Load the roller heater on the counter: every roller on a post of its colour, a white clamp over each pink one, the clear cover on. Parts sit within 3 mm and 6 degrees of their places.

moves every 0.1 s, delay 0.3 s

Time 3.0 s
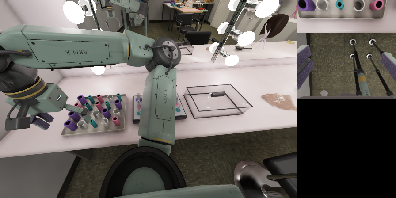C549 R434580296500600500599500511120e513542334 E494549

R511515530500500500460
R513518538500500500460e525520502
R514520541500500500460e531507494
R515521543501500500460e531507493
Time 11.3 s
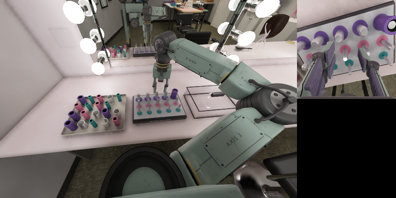C549 R515600359501600501598499482044e576552294 E494549

R450502484500514501500e479499528
R451502485500514501500e477502529
R452503485500514501500e473496527
R451503485500514501500e471502530
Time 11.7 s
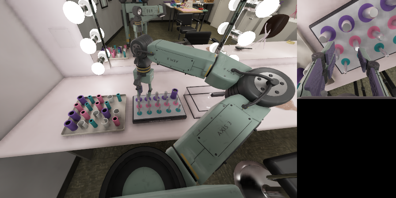C549 R493601352501600500592500461044e568547303 E494549

R450505485500514500500e467502531
R452506486500514500500e465505530
R452506485500515501500e463508529
R452507485500514501500e461503525
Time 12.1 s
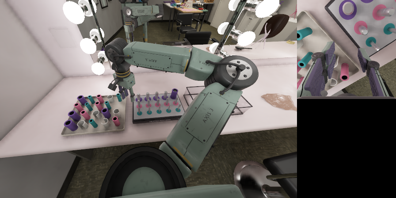C549 R471602345500600501582500442044e557547316 E494549

R457509487500513501500e463496518
R464512489500511501500e469504516
R477513493500507501500e479514514
R490512497e491516509
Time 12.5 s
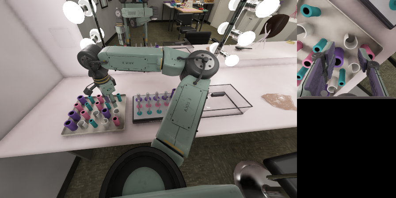C549 R450605339501600500567500426044e539548328 E494549

R497507499e498510504
hold
hold
hold
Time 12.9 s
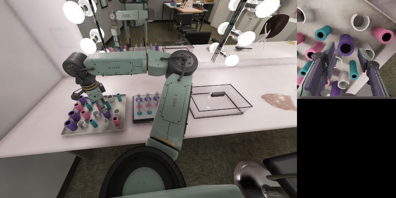C549 R439610335501600500559500419044e530552334 E494549

R500505501
R500511501
R500517500
R500521500
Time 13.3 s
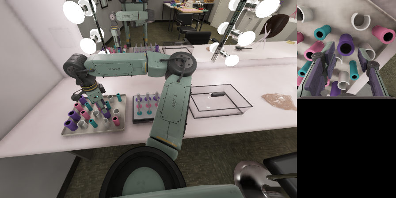C549 R439611335500600500559500419044e530553334 E494549

R499517501
R500511500500500500488
R500505500
R500502500
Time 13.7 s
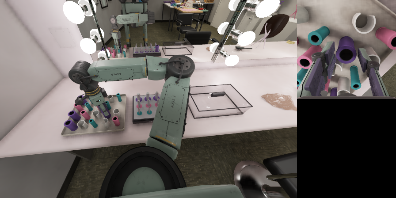C549 R439619335500600500559500419044e530556335 E494549

hold
R500500500
R500495500
R500486500
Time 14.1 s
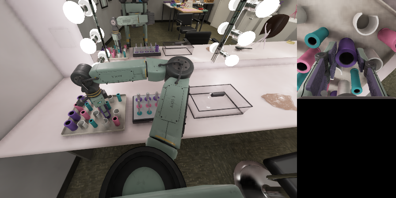C549 R439621336500600500559500419036e529557336 E494549

R500473500
R502462500500499500500
R508455503500494500500
R517454506500489500500
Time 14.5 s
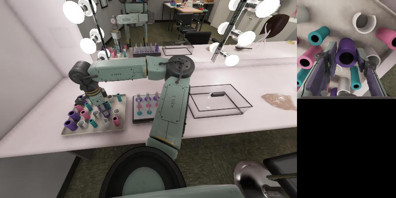C549 R439617335500600500559500419036e529556335 E494549

R529463510500486500500
R540473513500485499500
R546485516499485499500
R549493517500484499500e537506480
